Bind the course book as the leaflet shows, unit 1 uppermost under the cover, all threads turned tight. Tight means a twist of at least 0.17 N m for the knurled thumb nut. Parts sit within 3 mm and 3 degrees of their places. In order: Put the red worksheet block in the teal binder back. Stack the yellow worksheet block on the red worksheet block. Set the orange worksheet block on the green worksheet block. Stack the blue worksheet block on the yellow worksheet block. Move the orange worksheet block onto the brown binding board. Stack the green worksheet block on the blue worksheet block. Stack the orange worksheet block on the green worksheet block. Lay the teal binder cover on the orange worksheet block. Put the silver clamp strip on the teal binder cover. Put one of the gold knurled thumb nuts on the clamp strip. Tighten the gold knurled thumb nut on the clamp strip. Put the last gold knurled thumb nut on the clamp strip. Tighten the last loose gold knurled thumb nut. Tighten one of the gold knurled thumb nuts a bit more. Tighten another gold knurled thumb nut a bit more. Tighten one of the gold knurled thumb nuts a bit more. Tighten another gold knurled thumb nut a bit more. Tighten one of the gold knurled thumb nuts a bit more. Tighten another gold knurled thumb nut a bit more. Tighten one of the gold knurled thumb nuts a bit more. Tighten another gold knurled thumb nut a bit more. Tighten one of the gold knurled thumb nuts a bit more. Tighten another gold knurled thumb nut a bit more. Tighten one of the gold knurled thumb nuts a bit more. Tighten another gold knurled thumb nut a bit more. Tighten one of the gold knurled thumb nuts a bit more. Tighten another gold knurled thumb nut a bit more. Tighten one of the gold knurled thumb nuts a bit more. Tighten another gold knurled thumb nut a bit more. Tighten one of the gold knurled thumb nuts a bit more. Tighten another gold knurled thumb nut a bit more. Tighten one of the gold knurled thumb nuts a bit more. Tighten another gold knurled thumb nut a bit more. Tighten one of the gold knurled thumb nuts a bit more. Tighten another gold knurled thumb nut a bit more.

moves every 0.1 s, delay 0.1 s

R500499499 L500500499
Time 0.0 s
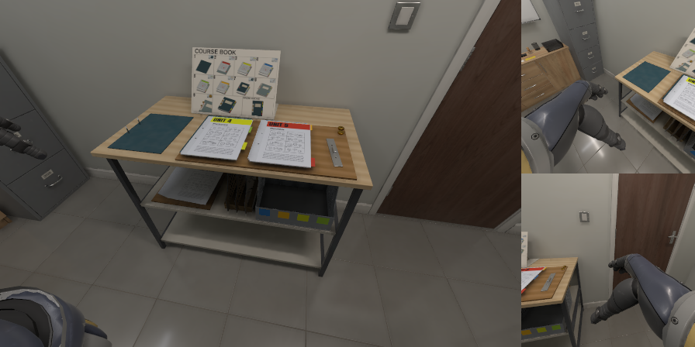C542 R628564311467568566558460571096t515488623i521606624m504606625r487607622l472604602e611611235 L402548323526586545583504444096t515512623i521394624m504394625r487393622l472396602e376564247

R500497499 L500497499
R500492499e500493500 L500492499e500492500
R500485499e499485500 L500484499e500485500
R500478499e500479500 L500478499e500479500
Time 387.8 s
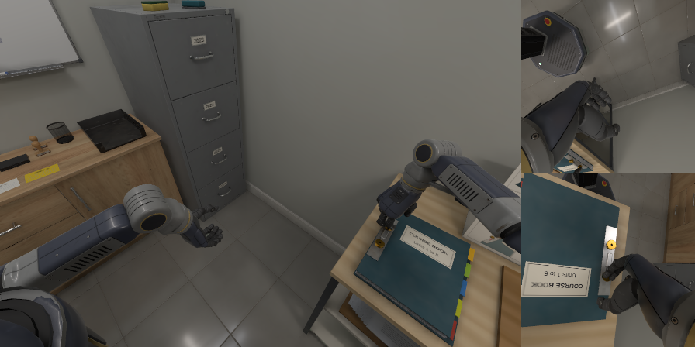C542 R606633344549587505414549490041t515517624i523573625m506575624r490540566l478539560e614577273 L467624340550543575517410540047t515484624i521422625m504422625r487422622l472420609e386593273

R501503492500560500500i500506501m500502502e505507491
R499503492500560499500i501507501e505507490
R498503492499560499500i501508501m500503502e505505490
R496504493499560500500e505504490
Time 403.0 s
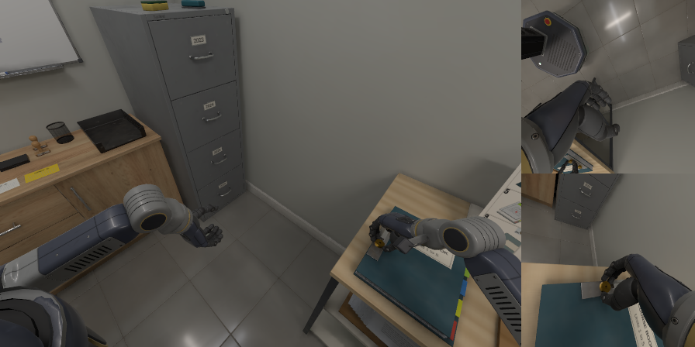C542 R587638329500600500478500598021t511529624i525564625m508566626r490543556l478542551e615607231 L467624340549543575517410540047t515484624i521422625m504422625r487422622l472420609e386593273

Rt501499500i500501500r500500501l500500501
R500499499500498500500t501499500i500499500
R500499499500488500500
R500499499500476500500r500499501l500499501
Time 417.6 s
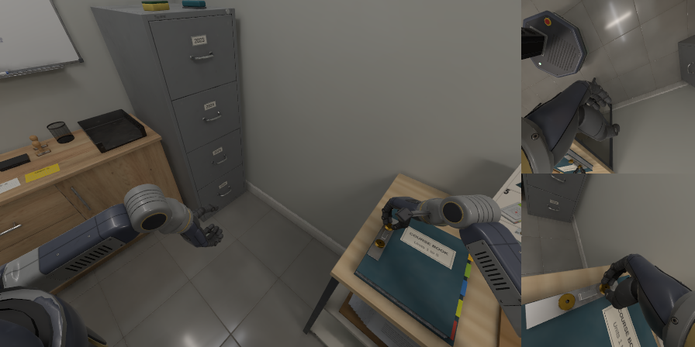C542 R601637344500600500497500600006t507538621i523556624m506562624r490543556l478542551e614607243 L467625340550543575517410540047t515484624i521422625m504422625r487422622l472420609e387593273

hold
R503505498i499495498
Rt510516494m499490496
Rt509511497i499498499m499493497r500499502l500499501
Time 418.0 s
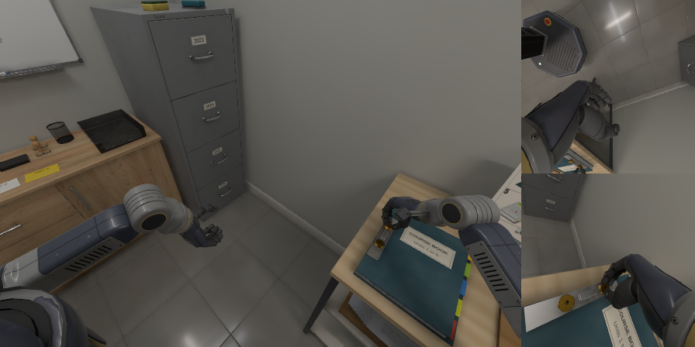C542 R600637344500600501498499600006t507538621i523556624m507562625r490543556l478542551e614607243 L467624340549543575517410540047t515484624i521422625m504422625r487422622l472420609e386593273

Rt508499501i500505501m499499499r500497503l501499503
Rt508490503i500509502m500504501r500498508l500499505
Rt508488503i501510502m500505501r500499505l500499504
Rt507486503i500508501r500500503
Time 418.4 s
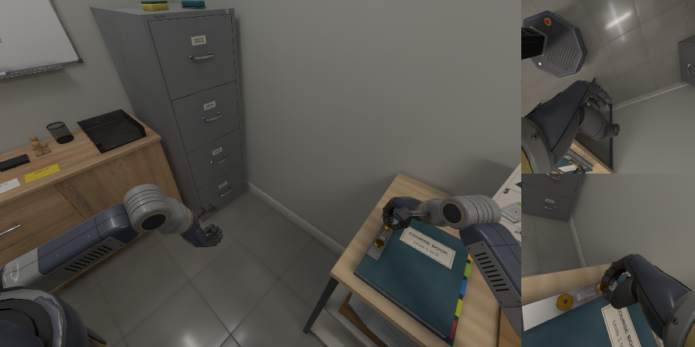C542 R601637344501600501498499600010t510538622i523563625m506564625r490540562l478540555e614607243 L467624340549543575517410540047t515484624i521422625m504422625r487422622l472420609e386593273

Rt507484503i500504500r500500502l500500502
Rt508484504i500501500
R499502498t505490502i500499500r500500502
R500495499500500500500t499501500r500500502l501500502
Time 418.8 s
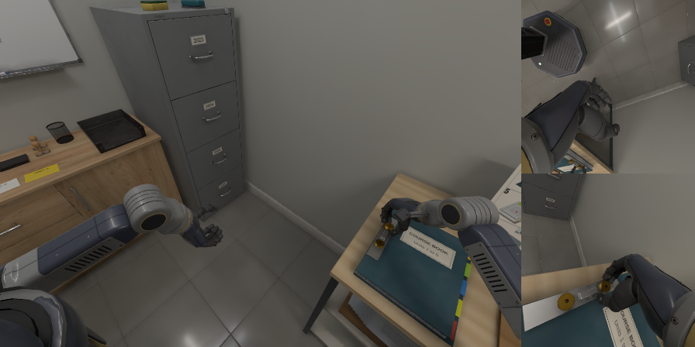C542 R601638343500600500498500600032t519521625i524568625m506567626r490540565l478540557e613607242 L467624340549543575517410540047t515484624i521422625m504422625r487422622l472420609e386593273

R499490498500498500500t497505499
R496489495500489500500t497506499
R493490492500478500500l500499501
R489493488500467500500t499502500
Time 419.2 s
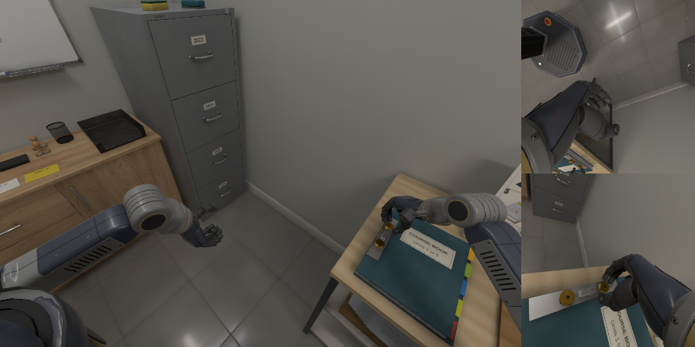C542 R599635342500600500487500599026t516526624i524567625m506567626r490540566l479540559e614606243 L467624340549543575517410540047t515484624i521422625m504422625r487422622l472420609e386593273

R486497485500459500500
R485500483500455500500e505489509
R484500483500453501500e504487515
R484499483500453501500e502488521
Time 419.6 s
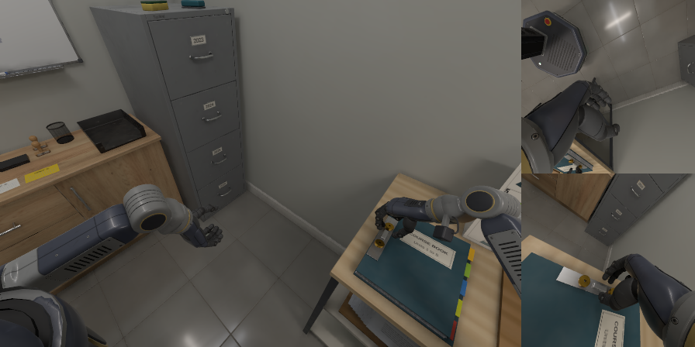C542 R594634336501600500432501573025t515527624i524567625m506567626r490540566l478539559e616603244 L467624340549543575517410540047t515484624i521422625m504422625r487422622l472420609e386593273

R484499484500455500500e500488524
R487500487500463500500e499489522
R491500490499473500500
R495499494499485500500
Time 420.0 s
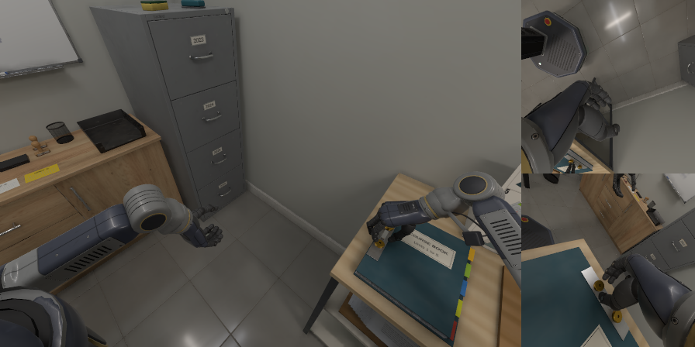C542 R588634330500600501402500521025t515527624i524567625m506567626r490540566l478539559e617598252 L467624340549543575517410540047t515484624i521422625m504422625r487422622l472420609e386593272

R498499497
hold
hold
R500505499500495500500
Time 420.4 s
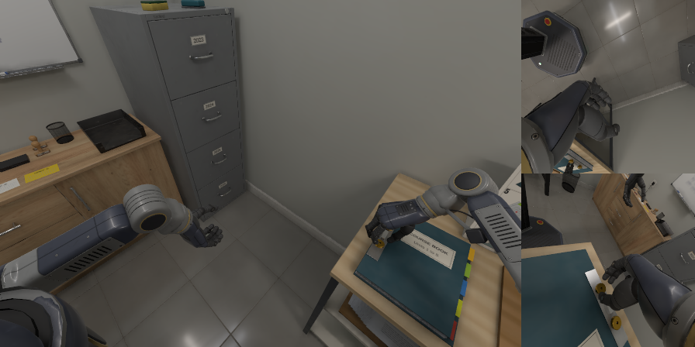C542 R587634329500600500401500513025t515527624i524567625m506567626r490540566l478539559e616596255 L466624340549543575517410540047t515484624i521422625m504422625r487422622l472420609e386593273

R500509498500490500500
R499510499500492500500
R499508499
R500504498
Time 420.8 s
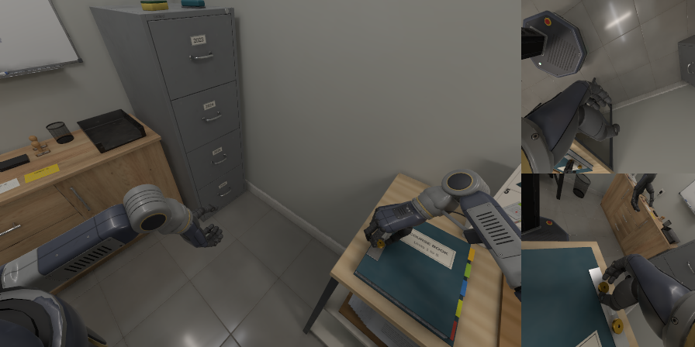C542 R587637328500600500400500502025t515527624i524567625m506567626r490540566l478539559e615597257 L467624340549543575517410540047t515484624i521422625m504422625r487422622l472420609e386593272

R500501499
hold
hold
Rt500504500i500496500m500495500
Rt500505500i500495500
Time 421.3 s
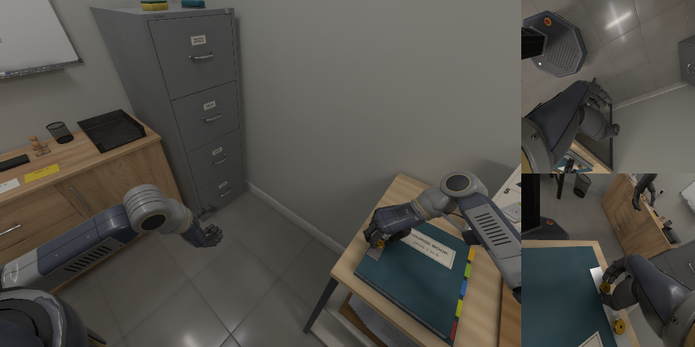C542 R587638328500600500400500503024t515527625i524566625m506566626r490540566l478539559e615597257 L467624340549543575517410540047t515484624i521422625m504422625r487422622l472420609e386593272

Rt500501500i500495500m500494500
Ri500495500m500499500
Rt500508498i500497499m500496498
Rt502522493i499492497m500490495r500500498l501500498
Rt504534487i498487495m499485493r500500497
Rt504532487i497486495m499485493r500500497l501500497
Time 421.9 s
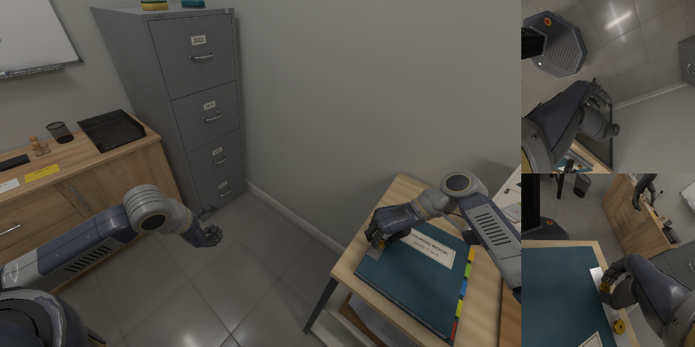C542 R587638329500600500400500503017t515530624i524561625m507562625r490540565l479539558e615597257 L467624340549543575517410540047t515484624i521422625m504422625r487422622l472420609e386593272

Rr500500497
Rt504533485i497485494m499483492r500500497l501500498
Rt505534485i498484494r500500497l500500498
R499499499t504532486r500500497l500500498
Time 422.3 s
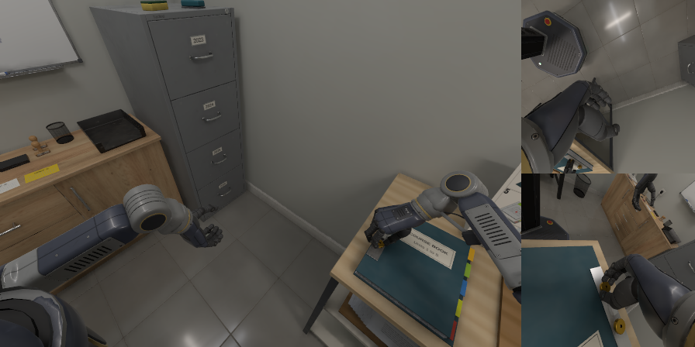C542 R587638328500600500400500502016t515531624i523561625m505562625r490540562l479539556e615597257 L466624340549543575517410540047t515484624i521422625m504422625r487422622l472420609e386593272

Rt504531487i498485495m501484493l500500498
Rt504530487i497486495m501485493r500501497l500501498
R499499499500503500500t504529488i497487495m501486493l500501498
R499500499500522500500t504528489i497488495m500486494
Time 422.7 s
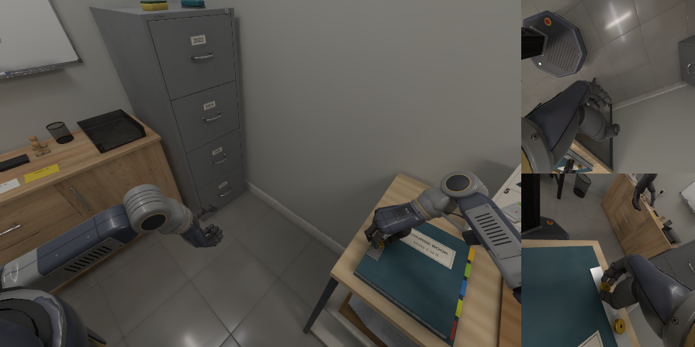C542 R587638328500600500400500504015t515531624i524561625m505562625r490541558l479540553e615597256 L466624340549543575517410540047t515484624i521422625m504422625r487422622l472420609e386593272

R500500499500543500500t504527489m500487494r499501499l500501499e502519462
R500500498500552500500t504526490i498489496l500501499
R500500498500554500500t504526490r500501499
R500500499500554500500r500501499l500501499
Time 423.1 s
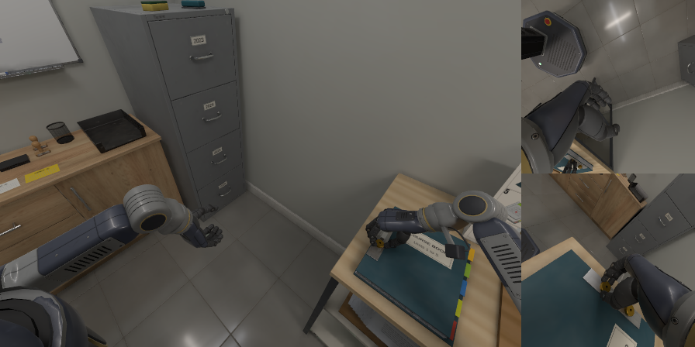C542 R587638328500600499421500561016t513531624i524561625m506563626r490541557l478541551e615604244 L467624340549543575517410540047t515484624i521422625m504422625r487422622l472420609e386593273

R500500500500550500500t507526490m500484493e489518475
R501499500501532500500t506524491m500484493r500502499
R502499500501512500500t507521493i497492497m500485494
Rt508524491i497491497m499484493
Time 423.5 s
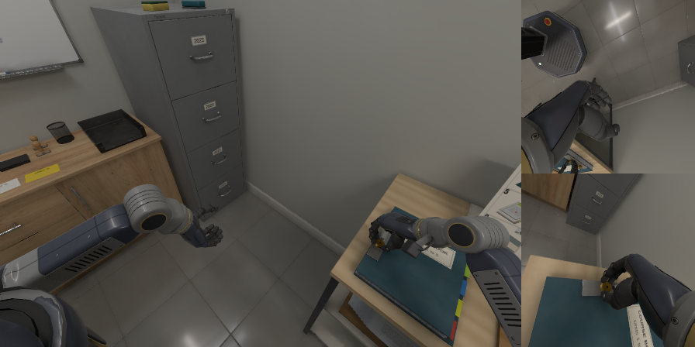C542 R586638328500600500467499594015t512532624i525559625m506564626r490543556l478542551e611612233 L467625340550543575517410540047t515484624i521422625m504422625r487422622l472420609e386593273

Rt509527489i497490496m499483492
Rt507521493i498492497m499487495
Rt502507498i499497499m500496498
Rt500499500i500501500m500501500
R502500499t500498500i500502500m500502500
Rt500497500i500502500m500503500
R501500499499500500500t500497500i500502500m500503500
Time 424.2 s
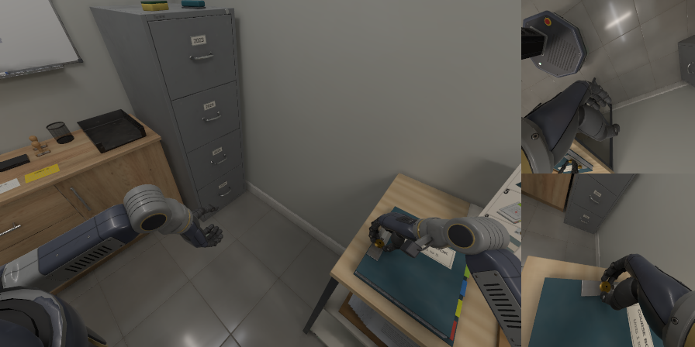C542 R587638329500600501467499595020t512529624i525563625m507566626r490544556l478542551e611612232 L467625340549543575517410540047t515484624i521422625m504422625r487422622l472420609e386593273

R500500499
Ri500501499
R499499499
R500495499
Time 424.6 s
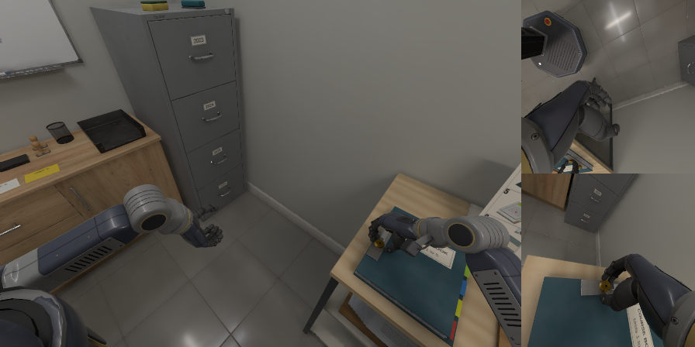C542 R587638328500600500468500595025t512527624i525565625m507568626r490544556l478542551e611612233 L467625340549543575517410540047t515484624i521422625m504422625r487422622l472420609e386593273

R501491501500498500500t500499500r500500501
R507489507500489500500t501499500i499500501m500499500r500499502l500499501
R515490515500479500500t502500500i499501501r500497504l501498505
R523494523500470500500t502500500m500499499r500498507l500498504
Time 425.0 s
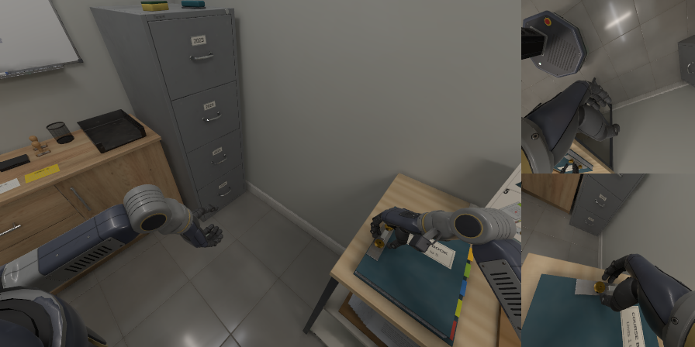C542 R590634332500600499453501588026t513526624i524566625m507568626r490542558l478541552e614607238 L467624340549543575517410540047t515484624i521422625m504422625r487422622l472420609e386593273

R526498527500464500500t502501500i500501500r500500504l501498504
R523499524501468500500i500501500r500500502l501499504
R517499518501476500500r500500502l501500504
R509499508501487500500
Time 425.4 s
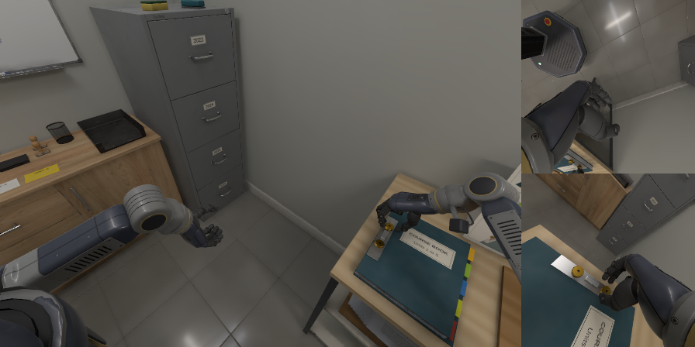C542 R600634342500600499418500558025t514527624i524567625m507567625r490541563l479539558e616596255 L466625340549543575517410540047t515484624i521422625m504422625r487422622l472420609e386593272

Rr500500502
R500499499r500500502l500500501
hold
R500500499500499500500r500499501
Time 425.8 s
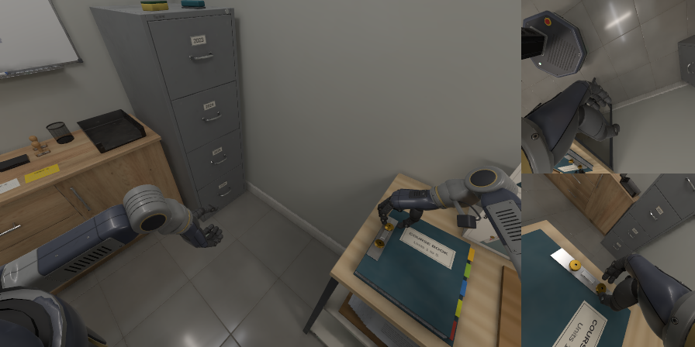C542 R600634343500600500416500555025t514527624i524567625m507567625r490541565l479539560e616596257 L466624340549543575517410540047t515484624i521422625m504422625r487422622l472420609e386593273

R500504499500495500500
R500508499500491500500
R500509500500492500500e499495508
R500508499e500497504
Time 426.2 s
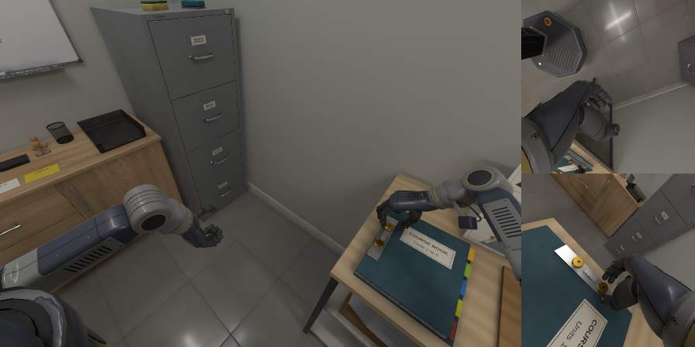C542 R601637343500600500411500546025t514527624i524567625m507567625r490540566l479539560e615595259 L466624340549543575517410540047t515484624i521422625m504422625r487422622l472420609e386593272

R500504499500499499500e499501501
hold
hold
hold
R500500499t501503500i500497500m500497500
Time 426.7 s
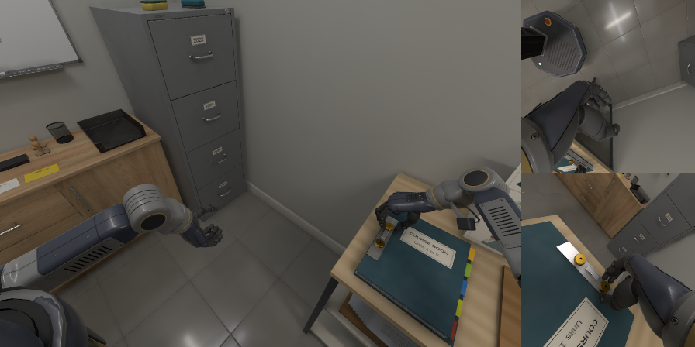C542 R601638343500600500411500545025t514527624i524567625m507567625r490540566l479539560e615595259 L466624340549543575517410540047t515484624i521422625m504422625r487422622l472420609e386593273

Rt501504500i500495500m500496500
Rt500504500m500496500
Rt500504500i499500500m500495500
Rt501510497i499495498m499495498l500500499
Rt503524491i498488496m499490495r500500497l500500497
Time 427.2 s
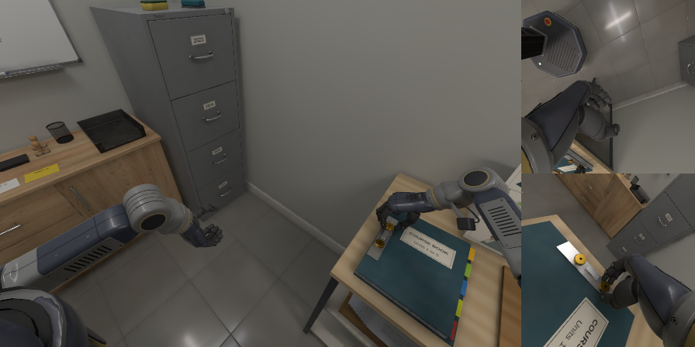C542 R601638343500600500411500545019t515530625i524564626m507564626r490540566l479539560e615595259 L467624340549543575517410540047t515484624i521422625m504422625r487422622l472420609e386593273

Rt504534484i498482493m499484492
Rr500500497l501500497
Ri497482493m499484492r500500497l501501498
Rl501501498
